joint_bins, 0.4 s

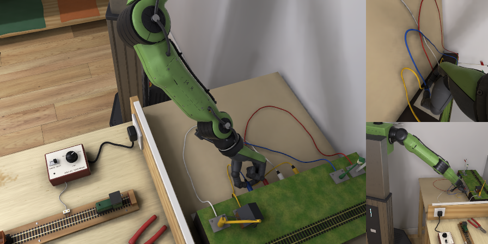R joints -35 63 71 -2 8, 300 -666 40, 17 -71 -68, 88 42 -22, 2, tips 18 34 106, 18 57 108, 6 45 63, -10 43 56. Torso joints 821. Base. Camera 76 -1001 841, 4 55 -83, 100 4 7

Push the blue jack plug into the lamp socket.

120 132 137 122 134 2 128 124 130 127 131 130 128 128 128 128 128 128 128 128 128 128
